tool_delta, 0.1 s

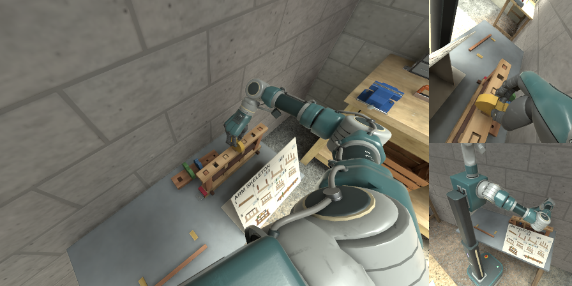R 89 597 407, 2 100 -3, -75 0 -66, 12, tips 16 32 124, 25 59 125, 7 59 125, -10 43 56, -22 42 51. Base. Head -27 56. Camera 866, 0 83 56, 100 0 0

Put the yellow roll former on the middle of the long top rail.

R500499504500500500488t503524491i497487495m499488494r500500500l501499501 B500500500
